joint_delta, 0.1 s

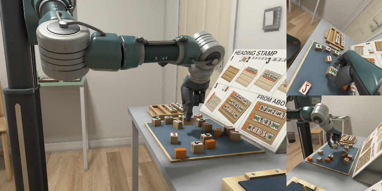R joints 17 60 -18 91 95 -79 -70, 453 -316 67, -2 -1 -100, 21 98 -1, 10, tips 15 30 124, 15 65 125, 6 44 66, -10 41 58, -21 40 53. Torso joints 727. Base. Camera 196 -936 263, 19 96 -20, 98 -19 0

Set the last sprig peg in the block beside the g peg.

R483506511550487537583490t502519494i504481493m500500497r500501499l500501498 B500500500
